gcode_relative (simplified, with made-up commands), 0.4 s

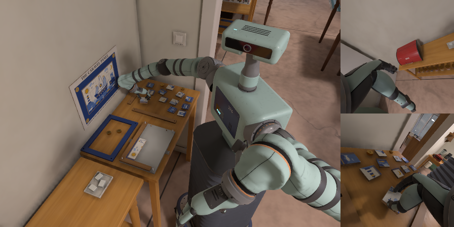R 291 -626 39, -7 -20 -98, -94 34 0, 29, tips 14 20 104, 17 55 103, 4 69 105. L 378 413 575, 0 0 -100, -100 0 0, 81, tips 13 10 103, 18 -89 104, 3 -90 105. Base. Camera 511 601 1092, -23 -68 -70, -95 31 0

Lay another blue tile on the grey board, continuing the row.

T1 G91 G1 X6.7 Y45.1 Z23.3 A-0.1 B-0.3 C-16.4 S12.1
T1 M100 (thumb) 0.3 1.1 -0.3
T1 M100 (index) 0.2 -0.9 0.1
T1 M100 (middle) -0.2 -0.9 0.3
T2 G91 G1 X-0.4 Y-0.1 Z0.1
